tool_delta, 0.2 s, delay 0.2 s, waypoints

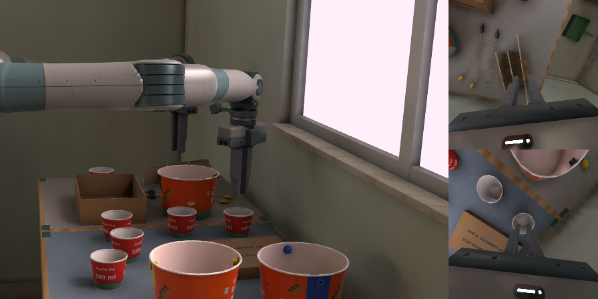R 58 441 1621, 0 100 0, 70 0 71, 18. L -125 442 2100, 0 100 0, -60 0 80, 24. Base. Camera 557, 1 21 98, 100 -5 0

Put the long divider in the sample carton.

R500500500 L499500516501499500500 B500499500
